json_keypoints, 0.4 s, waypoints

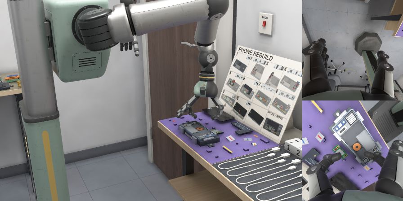R 477 -162 65, -17 -15 -97, -81 58 5, 53, tips 0 -36 132, 23 97 134, 0 34 134, -23 103 129. L 379 349 254, 0 0 -100, 0 -100 0, 126, tips 0 76 145, 23 -74 147, 0 -74 147, -23 -74 147. Base. Camera -225 -1324 632, 36 87 -34, 92 -40 -4
{"right": {"points": [496.4, -143.6, 181.8, 506.1, -183.2, 63.3, 447.0, -140.7, 66.6], "thumb": [0.0, -36.2, 132.4], "index": [23.0, 96.7, 134.4], "middle": [0.0, 34.3, 134.3], "ring": [-23.0, 102.8, 129.1]}, "left": {"points": [379.7, 349.4, 374.5, 379.4, 276.4, 254.5, 379.3, 422.5, 254.5], "thumb": [0.0, 75.7, 144.9], "index": [23.0, -74.0, 146.6], "middle": [0.0, -74.0, 146.6], "ring": [-23.0, -74.0, 146.6]}, "base": [0.0, 0.0, 0.000]}

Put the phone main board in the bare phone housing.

{"right": {"points": [497.7, -147.1, 179.3, 524.8, -165.7, 58.2, 451.6, -165.9, 64.1], "thumb": [0.0, -36.5, 132.5], "index": [23.0, 102.1, 129.3], "middle": [0.0, 34.4, 134.1], "ring": [-23.0, 102.8, 129.2]}, "left": {"points": [379.7, 349.2, 374.4, 379.5, 276.2, 254.3, 379.3, 422.3, 254.5]}, "base": [0.0, 0.1, 0.000]}
